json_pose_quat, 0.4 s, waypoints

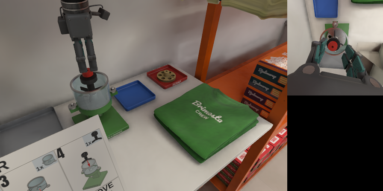R 844 54 293, 9 2 -100, -99 14 -9, 56. Base. Camera 314 109 558, 71 -32 -63, -43 -90 -2
{"arm": {"position": [0.844, 0.054, 0.293], "rotation": [0.039, -0.657, 0.753, -0.024], "gripper": 0.056}, "base": [0.000, 0.000, 0.000]}

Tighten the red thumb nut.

{"arm": {"position": [0.811, 0.042, 0.303], "rotation": [0.131, -0.711, 0.684, -0.094], "gripper": 0.065}}
